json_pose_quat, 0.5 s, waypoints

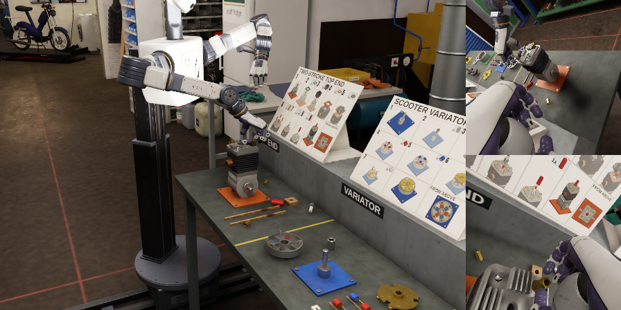R 541 -267 216, 0 -1 -100, 82 57 0, 11, tips 17 29 106, 18 65 108, 7 43 74, -10 41 66, -22 39 59. L 390 93 323, 0 0 -100, -21 98 0, 15, tips 17 -26 106, 17 -68 107, 7 -43 74, -10 -40 66, -22 -40 59. Base. Camera 1137 -1717 787, -40 84 -36, 91 43 -1
{"right": {"position": [0.541, -0.267, 0.216], "rotation": [0.002, 0.466, 0.885, -0.003], "gripper": 0.011, "thumb": [0.017, 0.029, 0.106], "index": [0.018, 0.065, 0.108], "middle": [0.007, 0.043, 0.074], "ring": [-0.010, 0.041, 0.066], "little": [-0.022, 0.039, 0.059]}, "left": {"position": [0.390, 0.093, 0.323], "rotation": [0.001, 0.106, -0.994, -0.002], "gripper": 0.015, "thumb": [0.017, -0.026, 0.106], "index": [0.017, -0.068, 0.107], "middle": [0.007, -0.043, 0.074], "ring": [-0.010, -0.040, 0.066], "little": [-0.022, -0.040, 0.059]}, "base": [0.000, 0.000, 0.000]}

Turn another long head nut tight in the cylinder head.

{"right": {"position": [0.542, -0.266, 0.217], "rotation": [0.001, 0.084, 0.996, -0.002], "middle": [0.006, 0.043, 0.073], "ring": [-0.010, 0.040, 0.066], "little": [-0.021, 0.039, 0.059]}, "left": {"rotation": [0.000, 0.106, -0.994, -0.001], "middle": [0.006, -0.043, 0.074], "little": [-0.021, -0.040, 0.059]}}
